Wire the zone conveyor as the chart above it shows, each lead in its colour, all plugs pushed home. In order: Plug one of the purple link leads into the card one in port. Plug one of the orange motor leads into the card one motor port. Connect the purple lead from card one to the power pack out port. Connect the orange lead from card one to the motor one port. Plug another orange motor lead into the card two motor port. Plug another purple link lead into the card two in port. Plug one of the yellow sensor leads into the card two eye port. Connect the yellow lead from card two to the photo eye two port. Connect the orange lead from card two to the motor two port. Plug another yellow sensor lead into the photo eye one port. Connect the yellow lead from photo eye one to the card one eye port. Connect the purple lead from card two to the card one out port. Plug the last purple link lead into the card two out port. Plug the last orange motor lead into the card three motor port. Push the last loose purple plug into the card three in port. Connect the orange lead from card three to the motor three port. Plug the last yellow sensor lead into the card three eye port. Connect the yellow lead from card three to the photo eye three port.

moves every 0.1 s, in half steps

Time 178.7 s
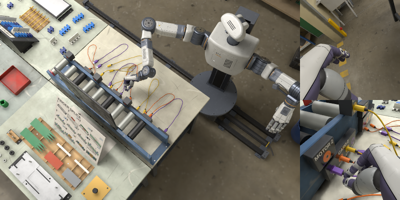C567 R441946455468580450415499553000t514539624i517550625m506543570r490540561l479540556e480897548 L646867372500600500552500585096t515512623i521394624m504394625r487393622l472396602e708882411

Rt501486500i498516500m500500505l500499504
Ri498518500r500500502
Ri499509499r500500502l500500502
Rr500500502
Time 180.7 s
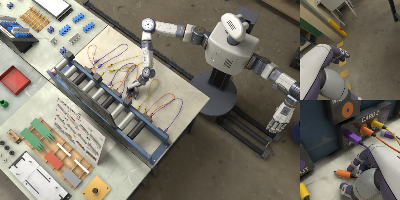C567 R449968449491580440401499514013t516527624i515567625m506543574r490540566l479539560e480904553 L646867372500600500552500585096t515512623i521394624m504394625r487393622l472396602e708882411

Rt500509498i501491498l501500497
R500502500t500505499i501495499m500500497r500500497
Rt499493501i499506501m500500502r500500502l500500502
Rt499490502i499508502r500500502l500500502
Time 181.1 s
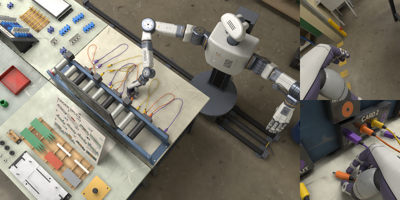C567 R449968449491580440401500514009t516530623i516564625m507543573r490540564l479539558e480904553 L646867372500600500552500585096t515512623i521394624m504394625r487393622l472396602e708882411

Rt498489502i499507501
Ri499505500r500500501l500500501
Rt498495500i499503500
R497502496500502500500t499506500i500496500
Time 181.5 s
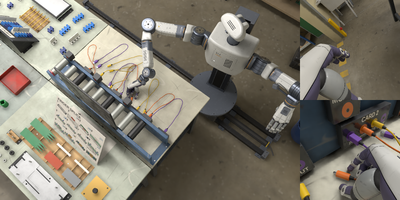C567 R449967449491580440401500515018t516524625i515570625m507543574r490540566l479539559e480904553 L646867372500600500552500585096t515512623i521394624m504394625r487393622l472396602e708882411

R494502493500504500500
R494502493500504500500i500495500
Rt499506500i500495500
R498504499t499505500i500495500
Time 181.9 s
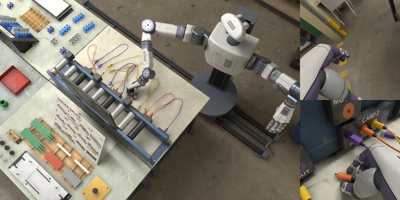C567 R448967448490580440401500517007t516531625i515563626m507543574r490540566l479539560e480904552 L646867372500600500552500585096t515512623i521394624m504394625r487393622l472396602e708882411

Rt499506500i501494500
Rt499506499i501494500
hold
Rt499506498i501495498
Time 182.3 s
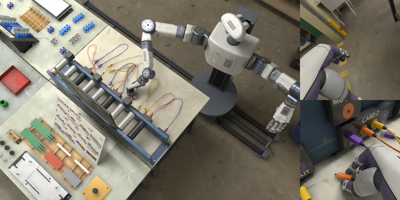C567 R448967448490579440401500517003t517534625i516560626m506543574r490540566l479539560e480904551 L646867372500600500552500585096t515512623i521394624m504394625r487393622l472396602e708882411

Rt499510497i501491497m500500497r500501498l500500498
Rt500513495i502488495r500500497l501500497
Rm500500497r500500497
Rt500513496i502488496m500500497r500500497l501501497
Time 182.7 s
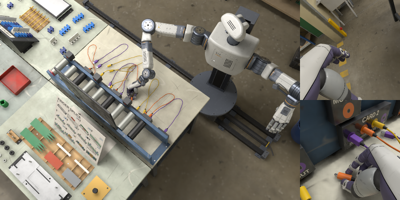C567 R448968448490579440401500517002t517535624i516559625m507544571r490540563l479539557e480904551 L646867372500600500552500585096t515512623i521394624m504394625r487393622l472396602e708882411

Rt500519494i502483494m500500497r500500497
R499504502t501522492i503480492m500500497r500500497l500500498
Ri504479491m500500497r500500497l500500498
Rt501522491m500500497l500500498
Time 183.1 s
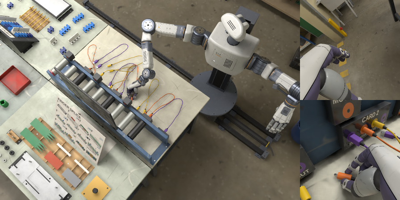C567 R448968448490579440401500516001t517535624i520559626m507544567r491540559l479540554e480904552 L647867372500600500552500585096t515512623i521394624m504394625r487393622l472396602e708882411

Rm500500497r500501498l500501498
R498502499
Ri497479491m500501498r499501498l500501498
R497498501t503521492i497478490m500501498r499501499
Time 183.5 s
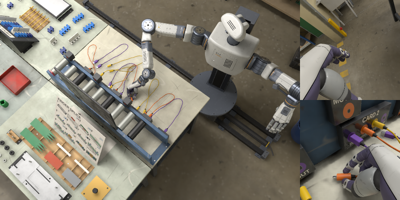C567 R448968448490579440401500516000t516536624i522559626m507544564r490541557l478541551e480904551 L647867372500600500552500585096t515512623i521394624m504394625r487393622l472396602e708882411

R499492502
R500482500t505518494i499481492r500502499l500501500e501488503
R497466501500506500500t505512496i501488496
R494450508500514500500t503510497i501491497
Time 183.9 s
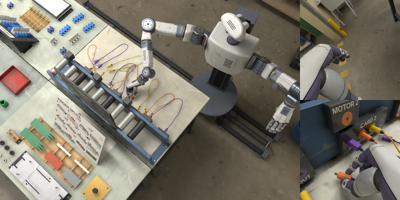C567 R447962449488580441402500520002t519535625i516559625m507545563r490543556l478542551e480902552 L646867372500600500552500585096t515512623i521394624m504394625r487393622l472396602e708882411

R490444513500522500500
R483450517501530498500t500510497
R483456518503534499500t500512496i502488496
R482458520503536499500t500515495i502486495
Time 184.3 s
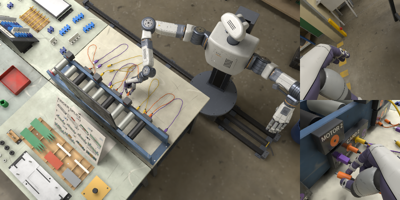C567 R444953452478580444407500538002t519535624i516559626m507545563r490543556l478542551e480900551 L646867372500600500552500585096t515512623i521394624m504394625r487393622l472396602e708882411

R480456519502536501500t501517494i503484494
R480458519502536501500t500519493i503482493
R478460514500532500500t501520493i504479492
R473464505501530498500t501521492i504479491e499478469
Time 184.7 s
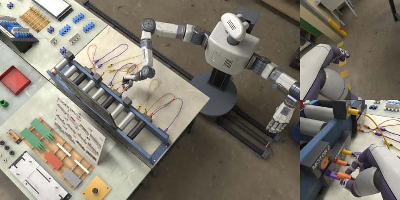C567 R438943457463580453422500562001t518536624i518559626m507545563r490543556l478542551e479897546 L646867372500600500552500585096t515512623i521394624m504394625r487393622l472396602e708882411

R473474496503522499500t501518494i503481493e500476462
R478486485502512501500t500511496i499487495
R487496485t501509497i498489496
R494500493
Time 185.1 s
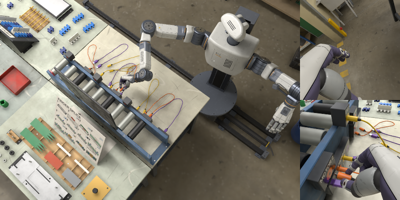C567 R434940455460581457427500568002t517535625i516559626m507545563r490543556l478542551e479893540 L646867372500600500552500585096t515512623i521394624m504394625r487393622l472396602e708882411

R498500499i501490497
Rt501511497
hold
R498500499500498500500
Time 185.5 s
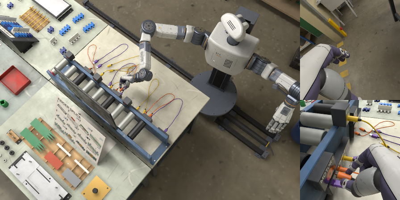C567 R434940454460581457427500568002t518535625i516560626m507545563r490543556l478542551e479893539 L646867372500600500552500585096t515512623i521394624m504394625r487393622l472396602e708882411

R496500498500494500500
R496500498500490500500
R497500496500490500500
R496498494500492500500
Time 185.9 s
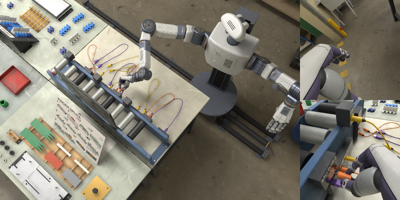C567 R433940454462581455423500563002t518536625i516560626m507545563r490543556l478542551e479894541 L646867372500600500552500585096t515512623i521394624m504394625r487393622l472396602e708882411

R494498493
R493500492
R493502490
R494500493t500509497i502489496
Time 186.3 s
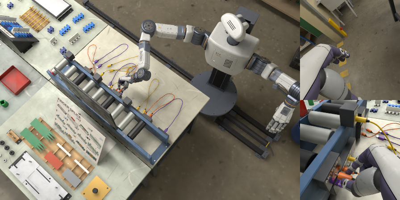C567 R432940452463581454422499563001t517536625i516559626m507545563r490543556l478542551e479894540 L646867372500600500552500585096t515512623i521394624m504394625r487393622l472396602e708882411

R497500496t501510497i502488496
Rt501513496i502486495
Rt502515495i503484494
Rt502517494i503482493
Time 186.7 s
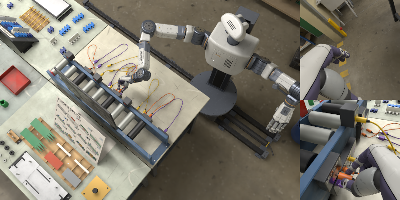C567 R432940452463581454422500563001t517536625i516559625m507545563r490543556l478542551e479894540 L646867372500600500552500585096t515512623i521394624m504394625r487393622l472396602e708882411

R499500497498502499500t503523491i505477490
R498500495498504499500t503525490i505475489
R496500494500504500500
R497500492500504500500
